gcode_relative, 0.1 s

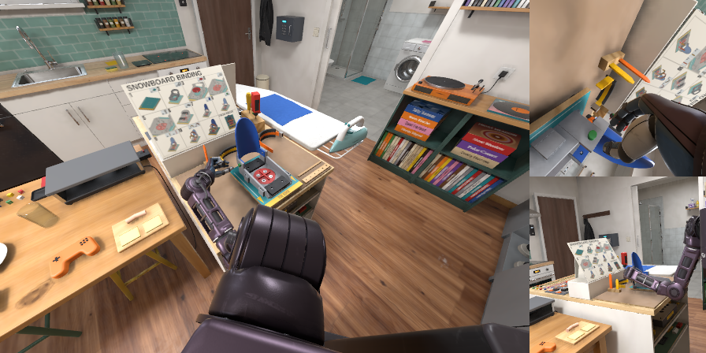R 321 -571 119, -65 -73 -23, 76 -64 -10, 23, tips 13 21 105, 20 57 105, 6 57 105, -9 33 55, -18 33 48. Base. Head -78 46. Camera 67 -82 612, 14 -68 -72, -98 -20 0

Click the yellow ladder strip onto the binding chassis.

G91 G1 X-0.5 Y-1.5 Z4.5 A0.5 B-4.0 C-1.5 S24.1
